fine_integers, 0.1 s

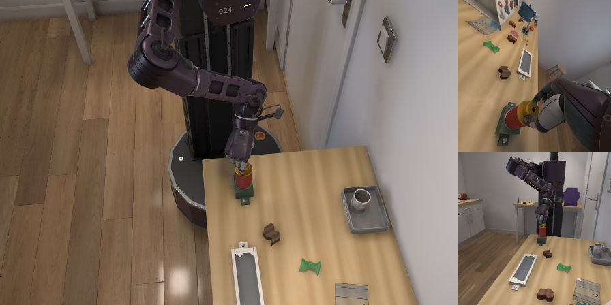R 472 -103 122, 0 1 -100, 81 -59 -1, 12, tips 10 23 104, 14 57 105, 6 37 53, -8 34 48, -18 34 43. Base. Camera 1114 -356 1146, -55 18 -81, 33 94 -1
47243,-10260,12184,-27877,-14178,-54,1175,1030,2270,10354,1382,5694,10476,571,3715,5292,-819,3406,4831,-1798,3391,4332,0,0,0

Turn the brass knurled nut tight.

47191,-10392,12224,-30692,-6640,101,0,1631,4270,9654,1600,3693,9774,571,3815,5292,-826,3423,4820,-1805,3513,4313,-6,9,0
